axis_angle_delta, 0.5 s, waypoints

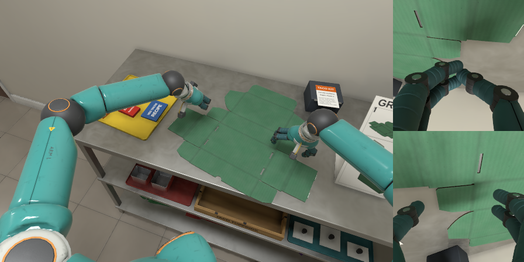R 624 -151 914, 32 12 -94, 16 97 17, 90, tips 0 -54 145, 12 53 147, -12 53 147. L 681 186 947, 55 -22 -81, 24 97 -10, 0, tips 0 6 144, 12 -2 146, -12 -2 146. Base. Camera 45 -21 1633, 58 21 -79, 34 -94 0

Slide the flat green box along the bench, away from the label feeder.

right position: 0.9 -0.2 -3.3; rotation: 0.72 0.17 -0.67 0.2; gripper: 9.0; thumb: 0.0 0.0 0.0; index: 0.0 0.0 0.0; middle: 0.0 0.0 0.0
left position: 4.3 1.4 -6.3; rotation: -0.27 -0.68 -0.68 5.2; thumb: 0.0 0.0 0.0; index: 0.0 0.1 0.0; middle: 0.0 0.1 0.0
base: 0.0 0.0 0.0
